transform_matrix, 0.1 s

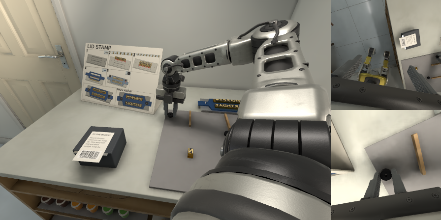R 370 -503 900, 0 0 -100, -95 -30 0, 27. L 402 -42 1276, 0 0 -100, 0 -100 0, 110. Base. Head -55 35. Camera 91 -72 1280, 47 -67 -58, -82 -58 0
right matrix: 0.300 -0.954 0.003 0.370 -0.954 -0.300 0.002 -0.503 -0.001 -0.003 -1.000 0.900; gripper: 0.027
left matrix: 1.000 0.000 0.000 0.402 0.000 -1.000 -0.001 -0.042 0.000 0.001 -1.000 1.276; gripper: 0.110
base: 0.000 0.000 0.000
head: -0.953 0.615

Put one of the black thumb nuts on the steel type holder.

right matrix: 0.309 -0.951 0.002 0.366 -0.951 -0.309 0.001 -0.513 -0.001 -0.002 -1.000 0.919; gripper: 0.017
